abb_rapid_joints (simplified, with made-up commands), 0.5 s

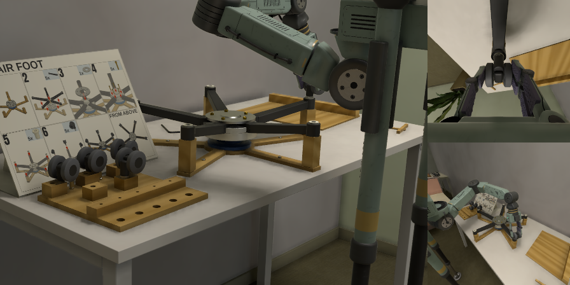R joints -21 111 84 109 61 68 -158, 566 -358 164, -12 -36 -93, 95 -32 1, 48. Torso joints 599. Base. Camera -487 1323 513, 62 -74 -26, -76 -65 3
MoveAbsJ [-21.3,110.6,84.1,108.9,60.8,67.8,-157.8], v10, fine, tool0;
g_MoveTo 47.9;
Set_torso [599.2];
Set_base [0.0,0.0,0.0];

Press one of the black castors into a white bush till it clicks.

MoveAbsJ [-20.8,110.8,84.3,108.4,60.7,68.6,-157.3], v10, fine, tool0;
g_MoveTo 62.9;
Set_base [0.2,0.1,0.0];
